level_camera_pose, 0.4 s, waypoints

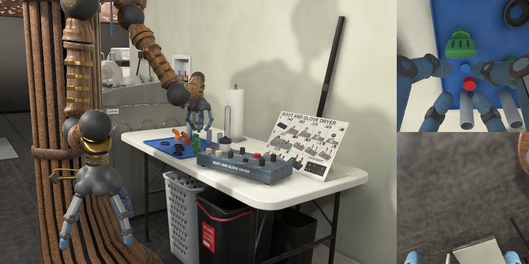R -260 455 901, 0 100 0, 58 0 82, 195, tips 0 -110 179, 109 0 179, 0 109 179, -109 0 179. L 17 395 2020, 6 100 5, -98 5 21, 44, tips 0 32 179, 33 0 179, 0 -32 179, -33 0 179. Base. Camera 547, 0 20 98, 100 -2 0
R435614475500600500558500582195t500500500i500500500m500500500r500500500 L504599755506600505402505521044t500500500i500500500m500500500r500500500 B500500500

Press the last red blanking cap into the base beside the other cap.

L520602770501600500405501531044t500500499i499500500r501500500
